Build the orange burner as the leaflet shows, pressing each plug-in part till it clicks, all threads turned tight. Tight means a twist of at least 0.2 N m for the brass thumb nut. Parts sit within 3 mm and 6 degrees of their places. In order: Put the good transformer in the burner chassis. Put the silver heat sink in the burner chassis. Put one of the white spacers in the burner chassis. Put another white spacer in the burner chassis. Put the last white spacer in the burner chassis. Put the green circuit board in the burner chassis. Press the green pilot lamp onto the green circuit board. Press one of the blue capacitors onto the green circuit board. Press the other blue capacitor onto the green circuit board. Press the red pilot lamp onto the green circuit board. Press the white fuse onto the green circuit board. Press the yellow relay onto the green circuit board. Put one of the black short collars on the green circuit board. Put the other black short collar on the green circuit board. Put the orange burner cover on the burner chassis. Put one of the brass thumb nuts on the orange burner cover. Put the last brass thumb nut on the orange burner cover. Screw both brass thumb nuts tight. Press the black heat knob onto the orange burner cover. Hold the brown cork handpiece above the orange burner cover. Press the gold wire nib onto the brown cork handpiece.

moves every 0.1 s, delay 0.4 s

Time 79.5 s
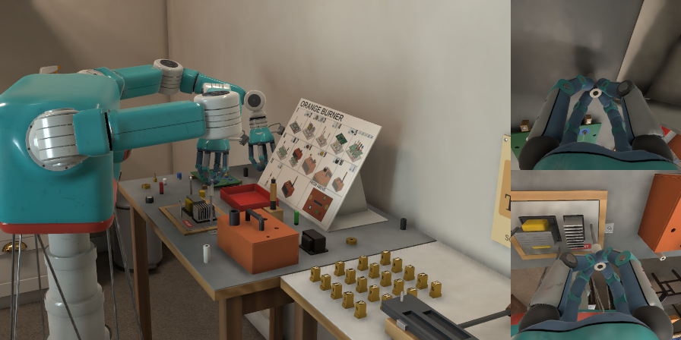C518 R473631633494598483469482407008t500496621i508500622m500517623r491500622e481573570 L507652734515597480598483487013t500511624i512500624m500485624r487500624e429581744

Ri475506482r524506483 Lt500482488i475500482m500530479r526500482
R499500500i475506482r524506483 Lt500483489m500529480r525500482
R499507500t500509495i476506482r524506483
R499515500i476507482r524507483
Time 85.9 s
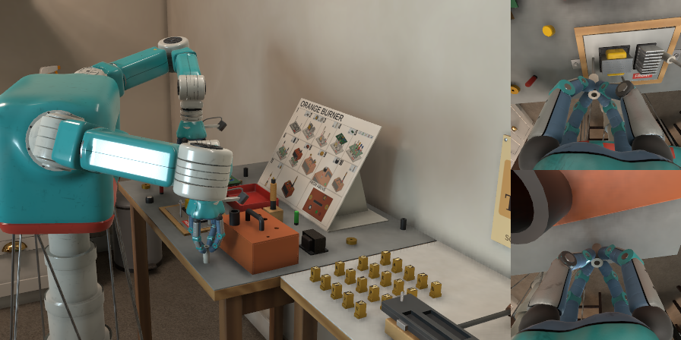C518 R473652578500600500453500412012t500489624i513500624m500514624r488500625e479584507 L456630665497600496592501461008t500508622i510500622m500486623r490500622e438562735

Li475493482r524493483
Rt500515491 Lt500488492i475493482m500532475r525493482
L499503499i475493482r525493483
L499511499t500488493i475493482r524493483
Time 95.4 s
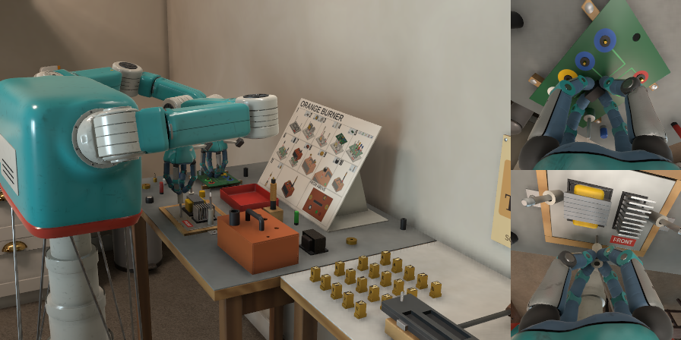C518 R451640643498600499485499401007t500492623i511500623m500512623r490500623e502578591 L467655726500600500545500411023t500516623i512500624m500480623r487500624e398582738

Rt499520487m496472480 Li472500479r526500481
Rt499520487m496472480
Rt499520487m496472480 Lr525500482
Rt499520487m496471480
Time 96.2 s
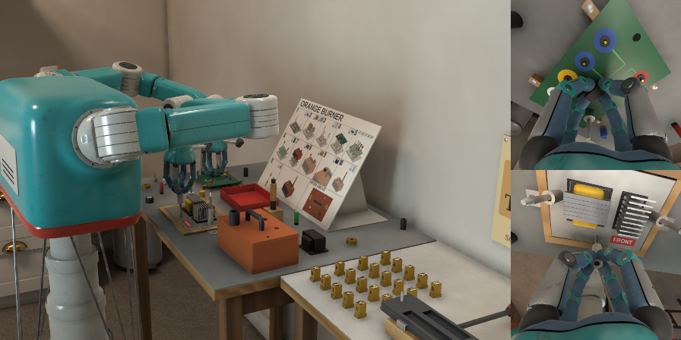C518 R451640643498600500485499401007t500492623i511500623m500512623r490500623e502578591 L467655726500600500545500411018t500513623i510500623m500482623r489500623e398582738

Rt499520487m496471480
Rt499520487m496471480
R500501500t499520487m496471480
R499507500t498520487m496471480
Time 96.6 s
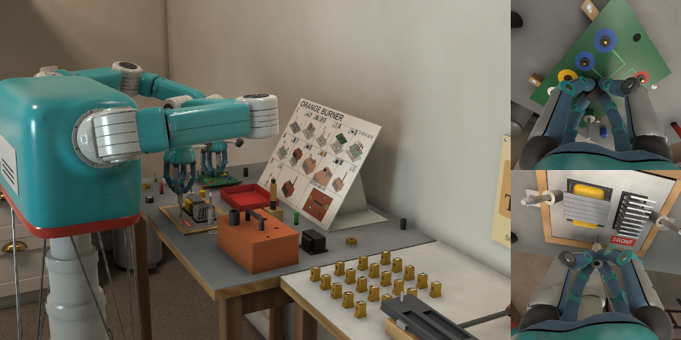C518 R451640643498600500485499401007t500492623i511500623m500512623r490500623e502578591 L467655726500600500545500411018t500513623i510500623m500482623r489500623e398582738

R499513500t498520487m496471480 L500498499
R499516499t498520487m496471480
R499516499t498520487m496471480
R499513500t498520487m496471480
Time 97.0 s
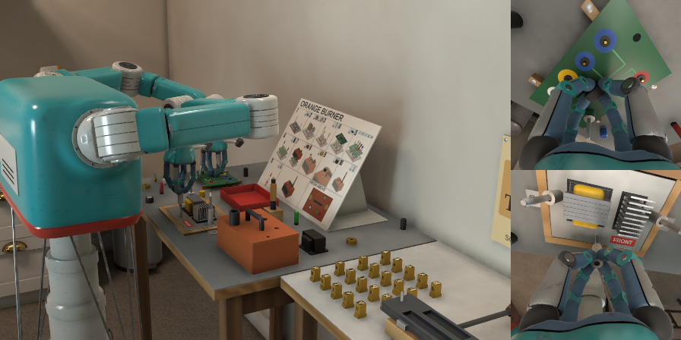C518 R451641643498600500485499401007t500492623i511500623m500512623r490500623e502579591 L467655726500600500545500411018t500513623i510500623m500482623r489500623e398582738

R499509500t498520487m496471480
R499504499t498520487m496471480
R500501499t498520487m496471479 Lt500481488m500528482r524500483
Rt498520487m496471479
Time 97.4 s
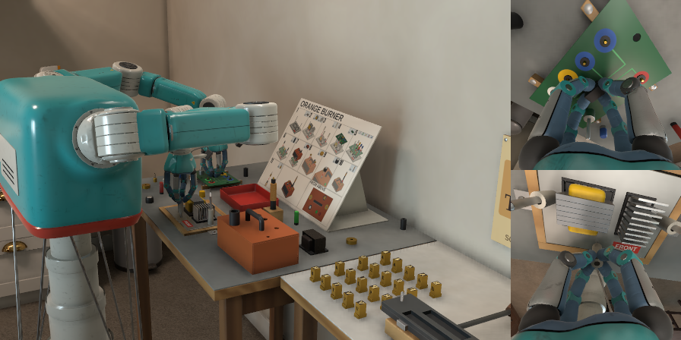C518 R451648643498600499485499401007t500492623i511500623m500512623r490500623e501584592 L467655726500600500545500411018t500513623i510500623m500482623r489500623e398582738

Rt498520487m496471480
Rt498520487m496471480
Rt498520487m496471480
Rt499512493i486500492m498483490r518500489
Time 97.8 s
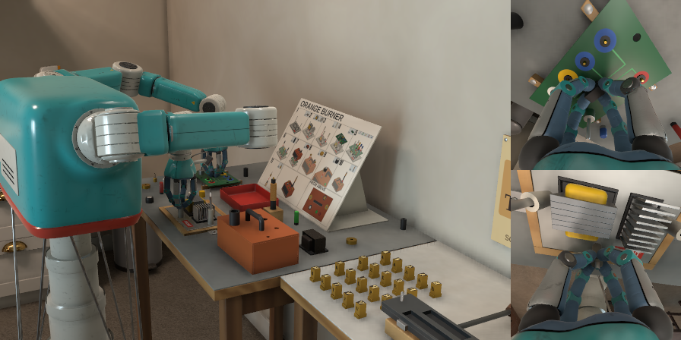C518 R451650643498600500485499401007t500492623i511500623m500512623r490500623e501585592 L467655726500600500545500411018t500513623i510500623m500482623r489500623e398582738

Rt500501499i498500499m500498499r502500499
R499498499t500499500i501500500m500501500r499500500 L499494498
Rt500498500i502500500m500502500r498500500 L498485493
R500494499500499500500t500497500i503500500m500503500r497500500 L498476484
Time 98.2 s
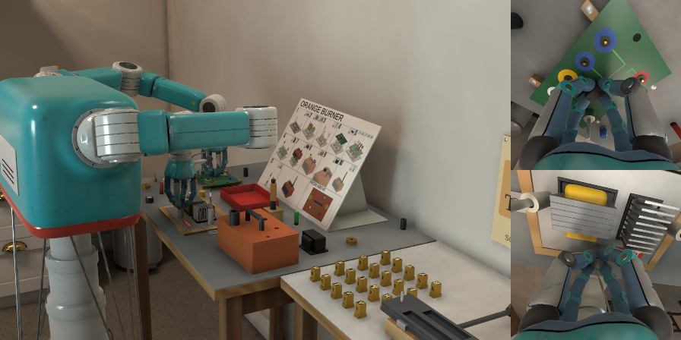C518 R451650643498600500485499401007t500491623i511500623m500512623r490500623e501585591 L467655726500600500545500411018t500513623i510500623m500482623r489500623e398582738

R503485499t500492499i507500499m500507499r494500499 L497471472t500479487i470499478m500529481r525499482
R511475498500497500500t500488499i510500500m500510499r490500499 L496470462t500477485i468499474m500532477r528499479
R524468496500493500500t500491500i508500500m500507500 L495472458t500475482i465500470m500535473r531499475
R534466495500489499500t500495500m500503500r494500500 L495476456t500474481i464500468m500536472r533499473
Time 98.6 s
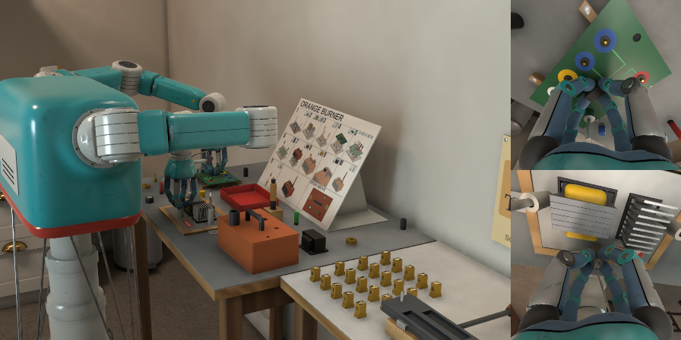C518 R451650643498600499485499401013t500489624i513500623m500515624r487500624e501584591 L467651724500600500545500411018t500513623i510500623m500482623r489500623e398579738

R539468495500488499500r498500500 L495478455e514485489
R541472494500488499500e509481475 L495480454
R543475494500487500500 L495481453500501500500
R544477494500486500500 L495483453
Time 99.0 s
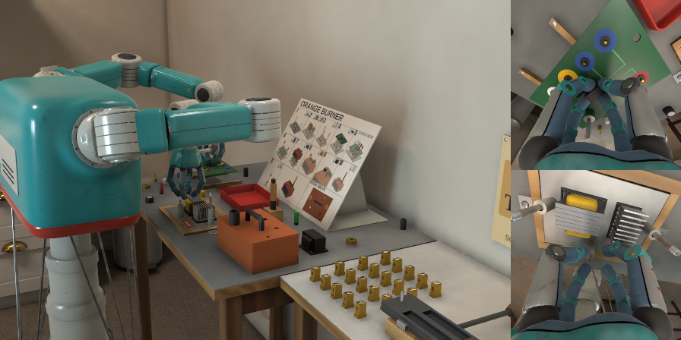C518 R459639642498600499493499400031t500478623i521500623m500523623r479500623e505576585 L465639707500600500545500411017t500513622i510500623m500482622r489500623e401573736

R546481494500486499500 L495485453
R547484493500486499500 L495486452i464499468r532499474
R547487493500486499500 L495488452
R548491494501485499500 L495490451
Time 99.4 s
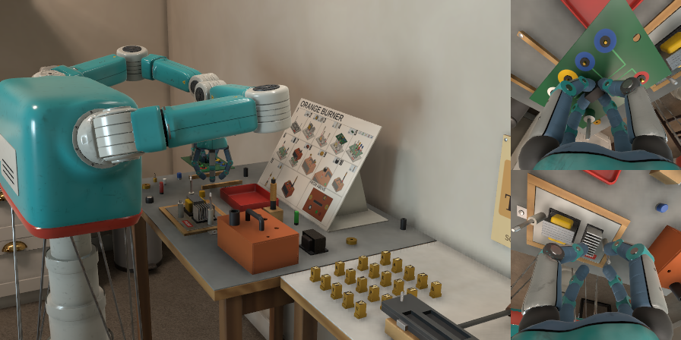C518 R480626640498600499515499401031t500478623i523500623m500523623r478500623e509570573 L464631684501600500544500410017t500513622i510500623m500482622r489500623e409567730

R548497494501485499500 L495494452
R548505493500485499500 L495499455
R545514494500486499500 L496506463
R539524495500488500500 L497511474
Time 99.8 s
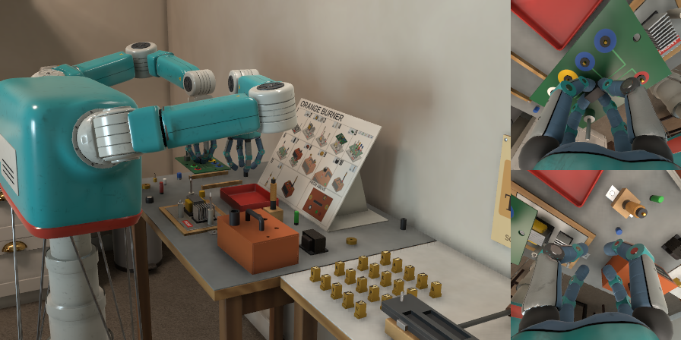C518 R499621637499600499533499405031t500478623i523500623m500523623r478500623e510569565 L462626666501600500544500410017t500513622i510500623m500482622r489500623e419564720

R531535497500490500500 L498514488
R521539498501493499500 L499511497500501500500
R511537499501496499500 L499504500
R504530499 L499499499500500500500
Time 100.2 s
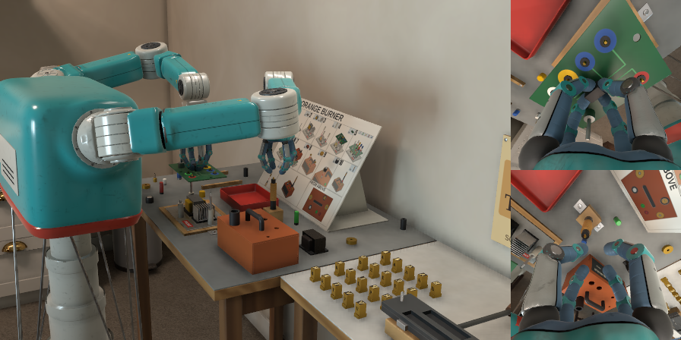C518 R520626635500600500552500414031t500478623i523500623m500523623r478500623e511573563 L461628648500600500544500410017t500513622i510500623m500482622r489500623e427565710

R501521499
R500512499 Li464499468m499536471r532499475
R499504500 L499499500
hold
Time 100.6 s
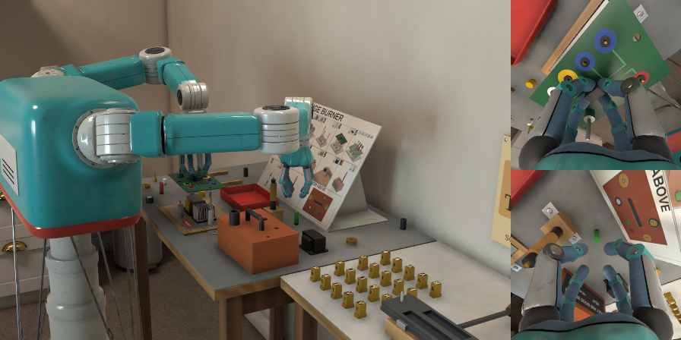C518 R528643634500600500559500420031t500478623i523500623m500523623r478500623e511582564 L461632646500600500543500410017t500513622i510500623m500482622r489500623e428567709

hold
hold
hold
hold
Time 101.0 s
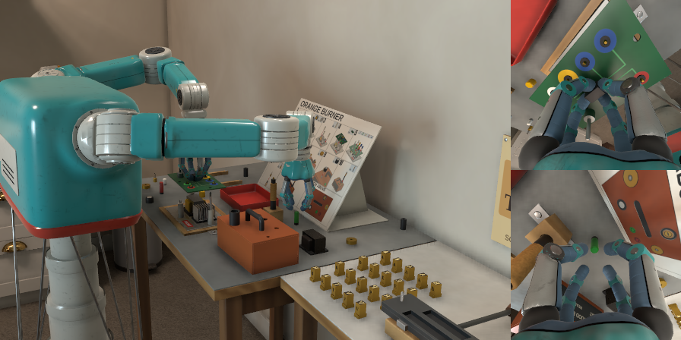C518 R528648634500600500559500420031t500478623i523500623m500523623r478500623e511584564 L461632646500600500544500410017t500513622i510500623m500482622r489500623e428567709

Li465499468m499536471r532499475
Li465499468m499536471r531499475
Li465499468m499536471r531499475
Li465499469m499536472r531499476
Li465499469m499536472r531499476
Li465499469m499536472r531499476
L499500499i465499469m499536472r531499476
L499502499501499499500i465499469m499536472r531499476
L499504499i465499469m499536472r531499476
L500504499500500499500i465499469m499536471r531499476
L499503499i465499469m499536471r531499476
R499498500 L499503500i465499469m499536471r531499476
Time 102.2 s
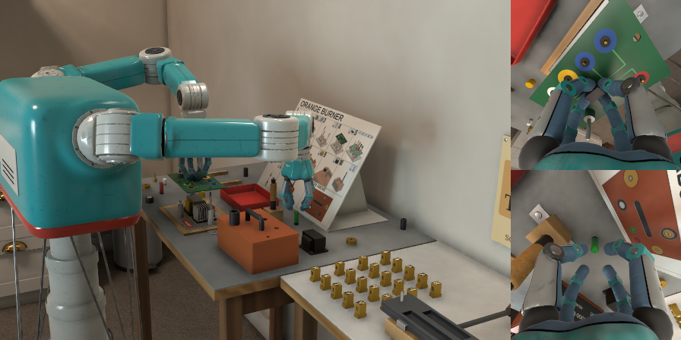C518 R528648634500600500559500420031t500478623i523500623m500523623r478500623e511584564 L461632646500600500544500410017t500513622i510500623m500482622r489500623e428567709

L499504500i465499469m499536471r531498476
L499498500i465499469m498536471r531498476
Li465499470m498536472r532498476
Li465499469m498536471r531498475
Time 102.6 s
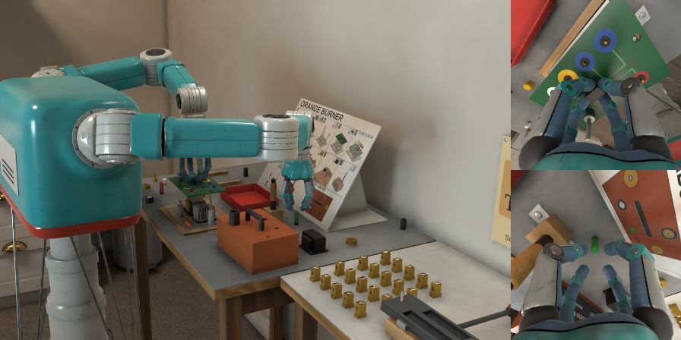C518 R528648634500600500559500420031t500478623i523500623m500523623r478500623e511584564 L461635646502600500544499410017t500513622i510500623m500482622r489500623e428568709

Li465499469m498536471r531498475
Li465499469m498536471r531498475
Li465499469m498536471r531498475
R500499499t500503500i497500500m500497500r503500500 Li465499469m498536471r531498475
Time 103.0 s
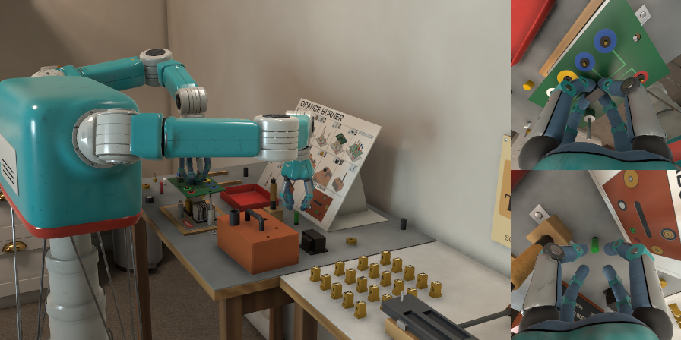C518 R528648634500600500559500420031t500478623i523500623m500523623r478500623e511584564 L461635646502600500544500410017t500513622i510500623m500482622r489500623e428568709

R499503500t500505500i495500500m500495500r505500500 L500497499t499474481i465498470m498536471r531498476
R498509502t500505500 L500495499i465498470m498536471r531498476
R498514502t500505500i495500500m500495500r505500500 Li465498470m498536471r531498476
R499517501t500505500i495500500m500495500r505500500 L499497501i465498470m498536471r531498476
R499513500t500505500i495500500m500495500r505500500 L499499500i465498470m498536471r531498476
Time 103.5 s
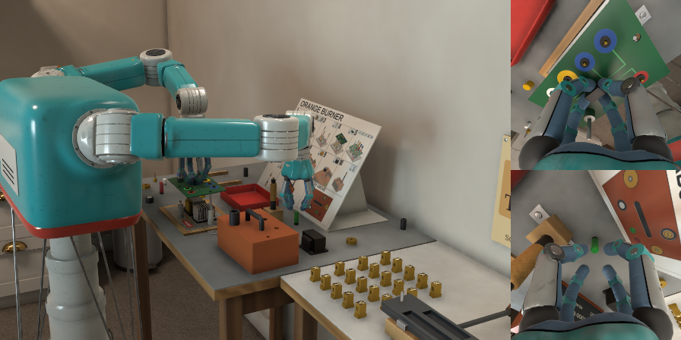C518 R528649634500600500559500420025t500481623i520500623m500520623r480500623e511584564 L461634646502600500544500410017t500513622i510500623m500482622r489500623e428568709

R499507500t500505500i495500500m500495500r505500500 L499501499i465498470m498536471r531498476
R499503500t500505500i495500500m500495500r505500500 L499502499i465498470m498536471r531498476
Rt500505500i495500500m500495500r505500500 L499501500i465498470m498536471r531498476
Ri494500500r505500500 L499500500i465498470m498536471r531498476
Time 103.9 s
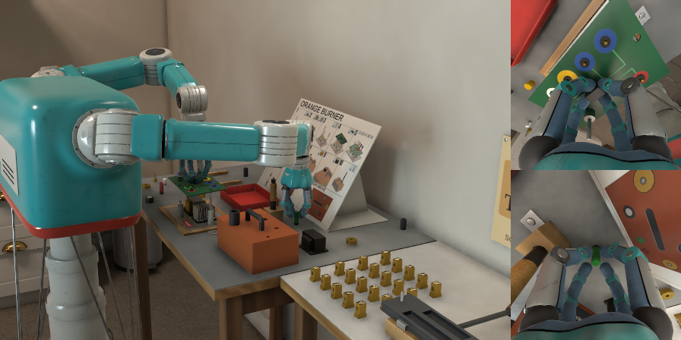C518 R528655635500600500559500420016t500486623i515500623m500515623r485500623e511588566 L461634646502600500544500410017t500513622i510500623m500482622r489500623e428568709

Rt500501499i498500499m500498499r502500499 Li465498470m498536471r531498476
Rt500510494i485500491m500484491r515500491 Li465498470m498536471r531498476
Rt500520486i472500479m500471479r527500479 Lt499474480i465498470m498536471r531498476
Rt500527479i464500467m500464467r535500468 Li465498470m498536471r531498476
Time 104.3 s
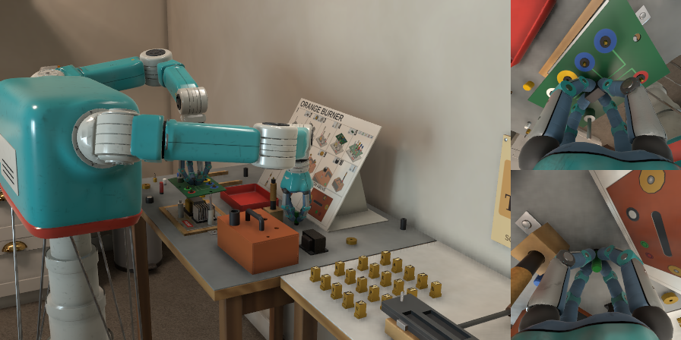C518 R528656635500600500559500420009t500490624i512500624m500512624r489500624e511588566 L461635646502600500544499410017t500513622i510500623m500482622r489500623e428568709

Rt500525480i465500469m500465468r534500469 Li465498470m498536471r531498476
Rt500524481m500465469r533500471 Lt499474481i465498470m498536471r531498476
Ri466500470 Lt499474481i465498470m498536471r531498476
Lt499474481i465498470m498536471r531498476
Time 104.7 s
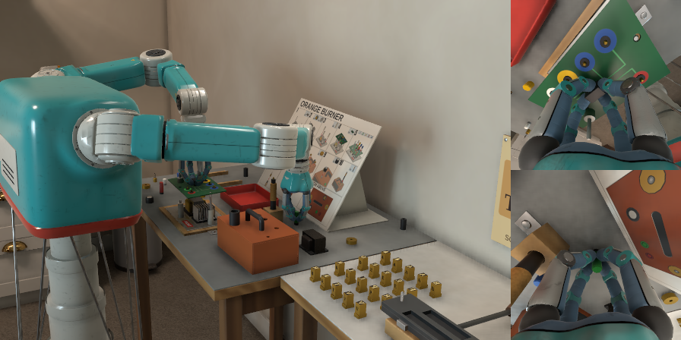C518 R528656635500600500559500420005t500492622i510500623m500511623r491500622e511588566 L461635646502600500544500410017t500513622i510500623m500482622r489500623e428568709

L499499499t499474481i465498470m498536471r531498476
L499501499t499474480i465498470m498536470r531498475
L499503499t499474480i465498470m498537470r531498475
L500503499t499474481i465498471m498537471r531498476
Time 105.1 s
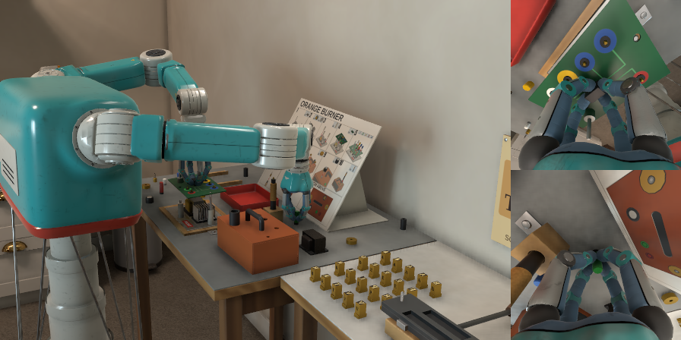C518 R528656635500600500559500420005t500492622i510500623m500511623r491500622e511588566 L461635646501600500544500410017t500513622i510500623m500482622r489500623e428568709

L500503499t499474481i466498471m498536471r531498476
L499504499t499474481i466498471m497536471r531498476
L499504499t499474480i465498470m497537470r531498475
L499498499t499474481i466498471m497537471r531498476
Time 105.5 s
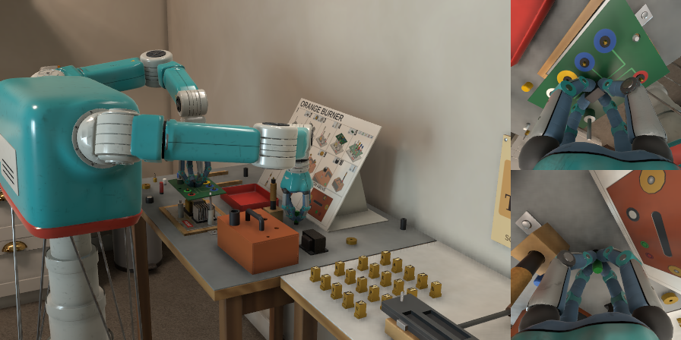C518 R528656635500600500559500420005t500492622i510500623m500511623r491500622e511588566 L461637646502600500544500410017t500513622i510500623m500482622r489500623e428569709

Lt499474481i466498471m497537471r532498476
Lt499474481i466498471m497537471r531498476
Lt499474481i466498471m497537471r531498476
Lt499474481i466498471m497537471r531498476
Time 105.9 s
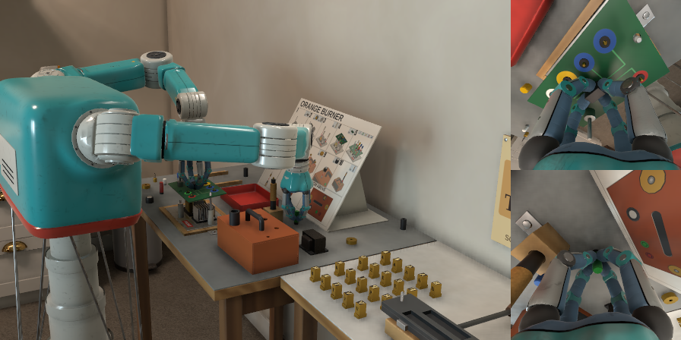C518 R528656635500600500559500420005t500492622i510500623m500511623r491500622e511588566 L461637646502600500544500410017t500513622i510500623m500482622r489500623e428570709

Lt499474481i466498471m497537471r531498476
Lt499474481i466498471m497537471r532498476
L499499500t499474481i466498471m497537471r532498476
Lt499474481i466498471m497537470r532498476
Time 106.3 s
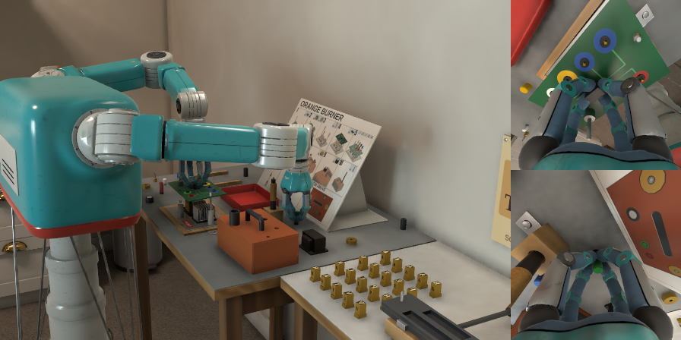C518 R528656635500600500559500420005t500492622i510500623m500511623r491500622e511588566 L461637646502600500544500410017t500513622i510500623m500482622r489500623e428570709

Lt499474481i466498471m497537470r532498476
L499499499t499474480i466498471m497537470r532498475
L500499499t499474480i466498471m497537470r532498475
L501499499t499474480i466498471m497537470r532498475
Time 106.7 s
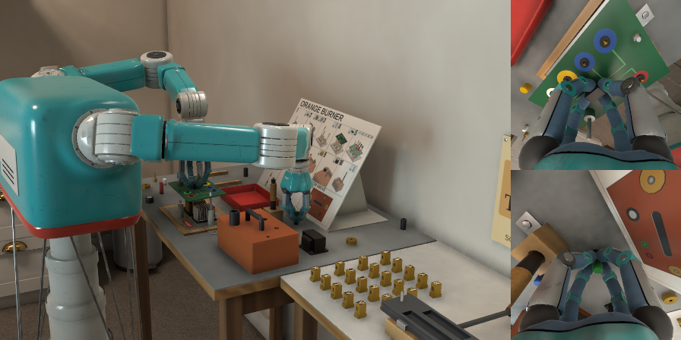C518 R528656635500600500559500420005t500492622i510500623m500511623r491500622e511588566 L461637646502600500544499410017t500513622i510500623m500482622r489500623e428570709

L501499500t499474481i466498471m497537470r532498475
Rt500523483i466501470r533501472 Lt499474481i466498471m497537470r532498475
L499499501t499474481i466498471m497537470r532498475
Lt499474481i466498471m497537470r532498475
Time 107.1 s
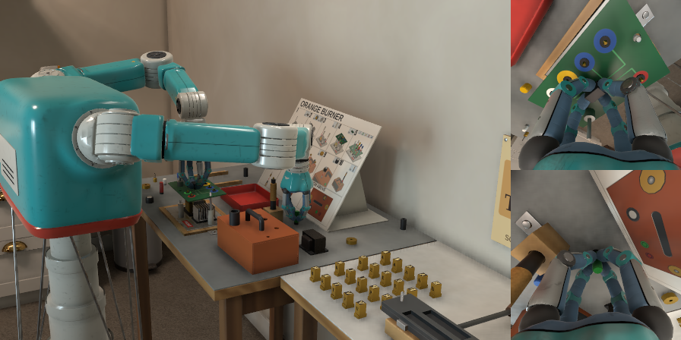C518 R528656635500600500559500420005t500492622i510500623m500511623r491500622e511588566 L461637646502600500544500410017t500513622i510500623m500482622r489500623e428570709

Lt499474480i466498471m497537470r532498475
L499499498t499474481i466498471m497537470r532498475
Lt499474481i466498471m497537470r532498475
L500499499t499474481i466498471m497537470r532498475
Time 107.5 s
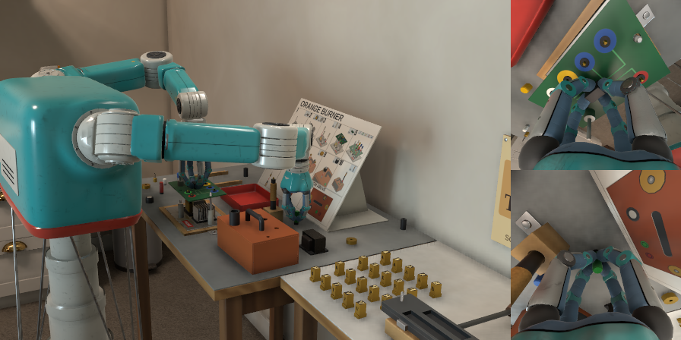C518 R528656635500600500559500420005t500492622i510500623m500511623r491500622e511588566 L461638646502600500544500410017t500513622i510500623m500482622r489500623e428570709

Lt499474480i466498471m497537470r532498475
Lt499474481i466498472m497537470r532498475
Ri466501469m500464468r533501472 Lt499474481i466498472m497537470r532498475
L499500499t499474481i466498472m497537470r532498475
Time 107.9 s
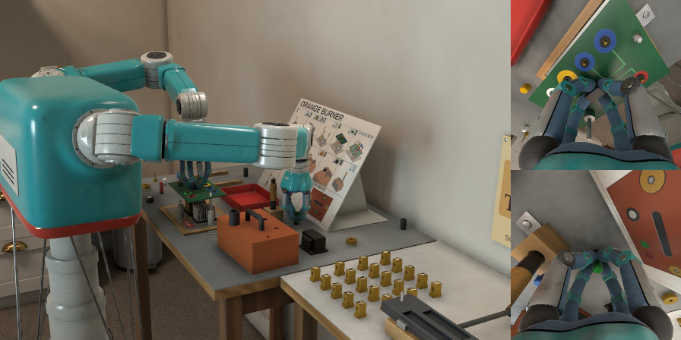C518 R528656635500600500559500420005t500492622i510500623m500511623r491500622e511588566 L461638646502600500544500410017t500513622i510500623m500482622r489500623e428570709

L499501499t499474481i466498472m497537470r532498475
L499502499t499474481i466498472m497537470r532498475
Ri466501469r533501472 L499503499t499474481i466498472m497537470r532498475
Ri466501470r533501472 L499504499t499474481i466498472m497537470r532498475
